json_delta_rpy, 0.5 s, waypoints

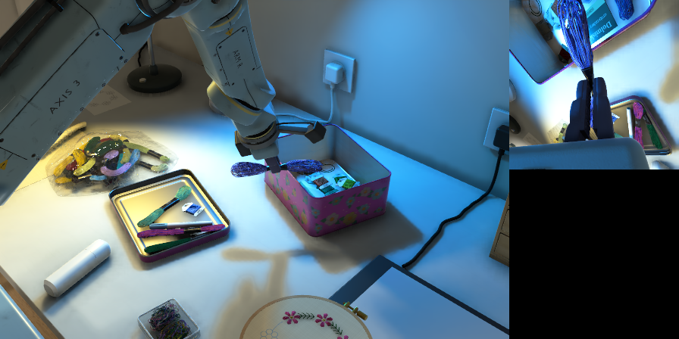R 647 47 125, 41 4 -91, -62 -72 -32, 5. Camera 68 -512 684, 56 59 -58, 72 -70 -2

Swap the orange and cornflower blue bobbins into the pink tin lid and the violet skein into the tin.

{"arm": {"position": {"x": 94.6, "y": -50.2, "z": -16.2}, "rotation": {"roll": 3.7, "pitch": -1.1, "yaw": -13.5}, "grip": 0.10}}
